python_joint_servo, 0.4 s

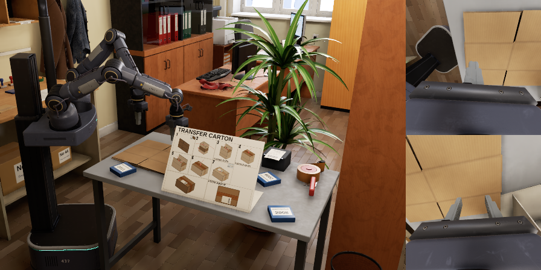R joints 6 58 -2 54 -20 65 -49, 641 -282 142, 2 1 -100, 76 -65 1, 50. L joints -29 53 9 92 -30 52 106, 428 -60 154, -1 0 -100, 75 -66 -1, 0. Torso joints 562. Base. Camera 652 -2179 932, 6 93 -37, 100 -5 2
right.servo_j([0.100, 1.015, -0.028, 0.944, -0.345, 1.137, -0.849])
right.gripper.move(0.050)
left.servo_j([-0.511, 0.920, 0.157, 1.606, -0.525, 0.911, 1.855])
left.gripper.move(0.000)
torso.move(0.562)
base.move(0.000, 0.000, 0.000)

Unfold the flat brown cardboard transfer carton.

right.servo_j([0.116, 1.178, -0.021, 0.777, -0.362, 1.160, -0.929])
left.servo_j([-0.588, 1.134, 0.114, 1.434, -0.515, 0.860, 1.983])
